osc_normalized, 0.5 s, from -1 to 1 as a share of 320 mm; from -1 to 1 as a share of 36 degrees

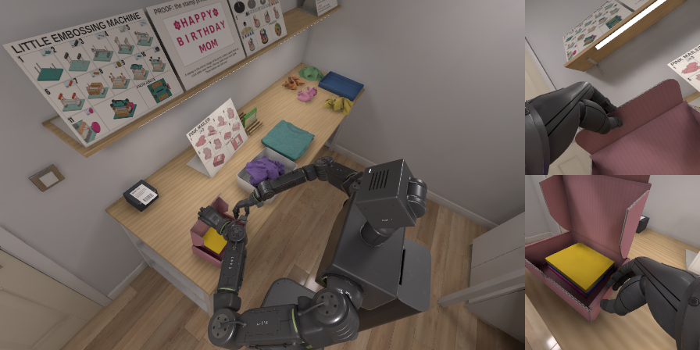R 503 -120 81, -14 48 -86, 98 20 -5, 24, tips 12 21 105, 18 57 105, 4 58 105, -11 58 103, -23 60 91. L 600 19 263, 66 -24 -71, -73 0 -68, 0, tips 13 -31 105, 18 -42 105, 5 -41 105, -10 -41 102, -24 -42 93. Base. Camera 247 429 1169, 20 -60 -77, -89 -45 12

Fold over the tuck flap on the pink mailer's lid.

[0.000, 0.000, 0.000, 0.000, 0.000, 0.000, 0.25, 0.000, 0.000, 0.000, 0.001, 0.004, 0.002, 0.000, 0.000, 0.000, 0.000, 0.000, 0.000, 0.000, 0.000, 0.000, -0.059, 0.001, -0.039, 0.016, -0.575, -0.022, 1.00, 0.000, 0.000, 0.000, 0.000, 0.000, 0.000, 0.000, 0.000, 0.000, 0.000, 0.000, 0.000, 0.000, 0.000, 0.000, 0.000, 0.000, 0.000]
